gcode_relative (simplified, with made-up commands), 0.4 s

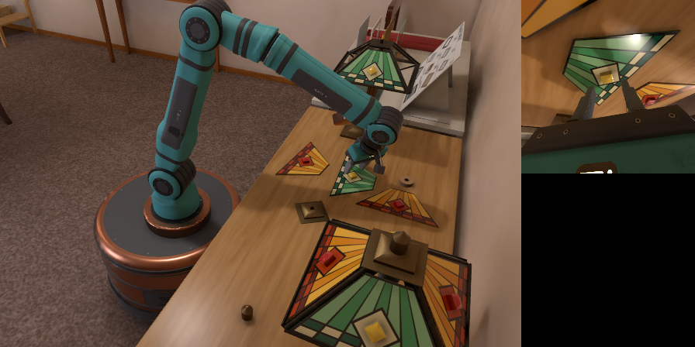R 611 322 45, -35 16 -92, -42 -91 0, 46. Base. Camera 1061 -620 809, -53 58 -62, 74 68 1

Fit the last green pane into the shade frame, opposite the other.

G91 G1 X-0.6 Y0.7 Z-3.1
